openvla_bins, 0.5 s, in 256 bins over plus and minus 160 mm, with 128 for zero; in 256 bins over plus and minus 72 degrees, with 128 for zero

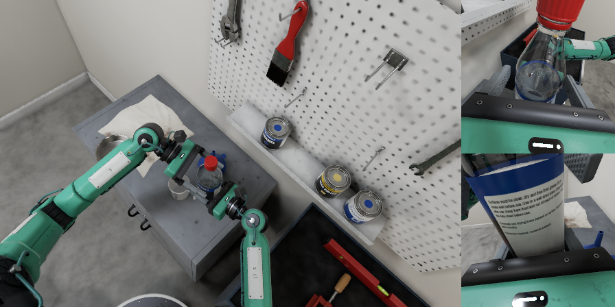R -93 94 931, -79 -50 36, 61 -67 42, 65. L -57 74 847, 80 57 18, -45 77 -45, 92. Camera 1090, 11 -46 -88

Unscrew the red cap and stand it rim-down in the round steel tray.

128 128 128 128 128 128 142 101 81 67 147 120 164 200
